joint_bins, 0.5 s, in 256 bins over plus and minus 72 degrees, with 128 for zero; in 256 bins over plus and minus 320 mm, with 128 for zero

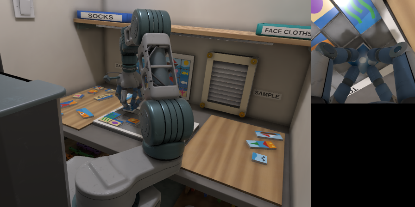R joints 25 -73 28 87 6 62 35, 520 247 64, 7 0 -100, 99 13 7, 27, tips 0 -23 156, 24 0 156, 0 23 156, -23 0 156. Torso joints 538. Base. Camera -268 -282 455, 83 42 -37, 47 -88 6

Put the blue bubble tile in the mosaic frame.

118 137 137 118 119 134 149 20 128 129 127 126 128 127 128 126 127 130 128 127 128 128 128 128
